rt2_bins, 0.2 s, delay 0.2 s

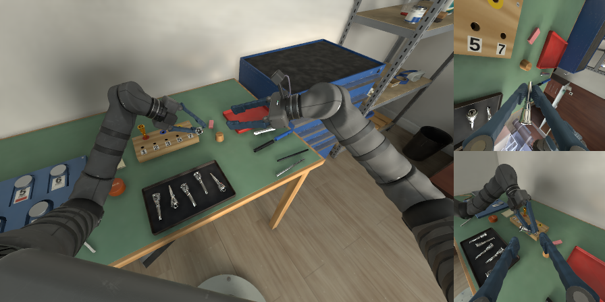R 546 76 213, 13 90 -42, 98 -6 19, 46. L 581 208 120, 40 -64 -66, 52 -43 74, 10. Camera 97 15 574, 64 12 -75, 19 -98 0

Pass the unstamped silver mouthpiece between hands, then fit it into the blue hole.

0 133 143 125 123 123 136 160 128 127 128 109 158 147 255
